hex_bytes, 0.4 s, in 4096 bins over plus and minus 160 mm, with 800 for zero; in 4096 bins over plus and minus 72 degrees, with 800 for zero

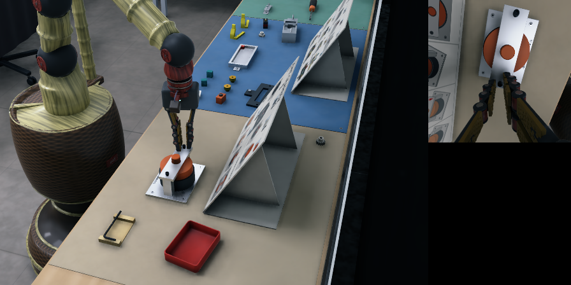R -100 836 1121, 0 100 0, -100 0 7, 14. Base. Camera 933, -1 60 80, 100 2 0

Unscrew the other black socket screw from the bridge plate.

8048027FE8017FADBDE4E800800800
